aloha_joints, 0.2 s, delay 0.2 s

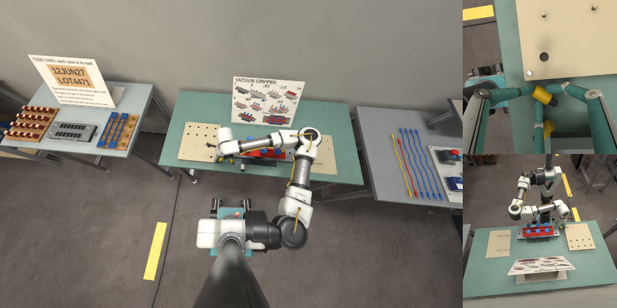R joints 94 24 -95 125 88 -78 142, 421 72 16, -6 14 -99, 75 -64 -13, 21, tips 0 -16 199, 15 9 199, -15 7 199. Torso joints 295. Base. Camera 104 -4 954, 36 1 -93, 1 -100 0
[1.636, 0.425, -1.662, 2.190, 1.533, -1.358, 2.474, 0.12, 0.000, -0.016, 0.199, 0.015, 0.009, 0.199, -0.015, 0.007, 0.199, 0.295, 0.000, 0.000, 0.000]

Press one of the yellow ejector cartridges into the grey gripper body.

[1.636, 0.425, -1.662, 2.190, 1.534, -1.358, 2.474, 0.03, 0.000, -0.011, 0.196, 0.004, 0.003, 0.195, -0.004, 0.004, 0.196, 0.295, 0.000, 0.000, 0.000]
